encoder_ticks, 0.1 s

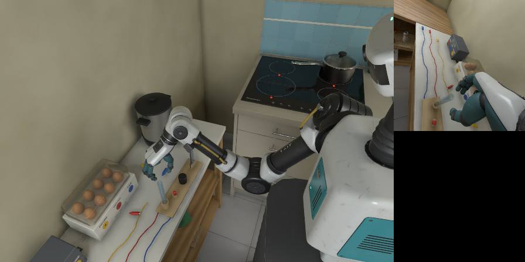R joints 25 3 108 26 -102 -27, 508 -173 213, -1 1 -100, 77 64 0, 41, tips 15 21 124, 23 76 125, 6 77 125, -10 40 65, -21 39 59. Torso joints 437. Base. Camera 218 337 945, 20 -70 -69, -97 -22 -6
2335,2077,3275,2343,890,1735,41,15,21,124,23,76,125,6,77,125,-10,40,65,-21,39,59,437,0,0,2048

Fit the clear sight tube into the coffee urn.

2344,2050,3239,2312,912,1716,35,16,22,124,23,74,125,6,74,125,-10,40,65,-20,39,60,437,0,0,2048
